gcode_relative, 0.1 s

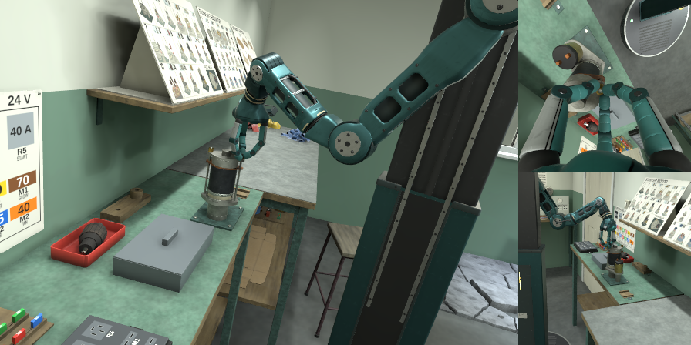R 19 -460 213, 0 1 -100, 70 72 1, 11, tips 0 -18 153, 4 3 149, -16 9 154. Base. Camera 821 -29 462, -86 -40 -31, -47 86 18

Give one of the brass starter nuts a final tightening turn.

G91 G1 X0.1 Y-0.7 Z0.5 A0.2 B0.0 C-7.8 S11.7
M100 (index) 1.9 1.8 2.8
